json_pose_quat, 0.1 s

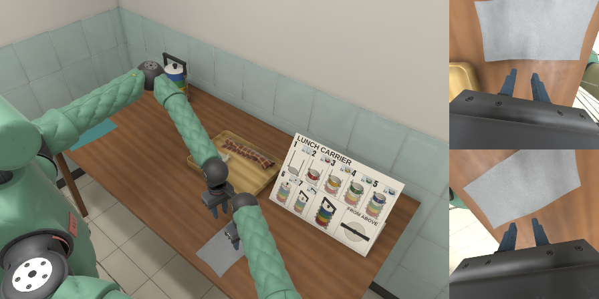R 628 -159 863, -1 3 -100, 99 12 -1, 32. L 621 -9 863, 3 -8 -100, -99 -14 -2, 31. Base. Camera 275 -745 1931, 33 66 -68, 89 -45 -1
{"right": {"position": [0.628, -0.159, 0.863], "rotation": [0.014, -0.662, -0.750, -0.007], "gripper": 0.032}, "left": {"position": [0.621, -0.009, 0.863], "rotation": [0.021, 0.753, -0.657, 0.037], "gripper": 0.031}, "base": [0.000, 0.000, 0.000]}

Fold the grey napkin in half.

{"right": {"position": [0.637, -0.159, 0.861], "rotation": [0.017, -0.625, -0.780, -0.011]}, "left": {"position": [0.614, -0.017, 0.862], "rotation": [0.026, 0.781, -0.623, 0.043], "gripper": 0.034}}
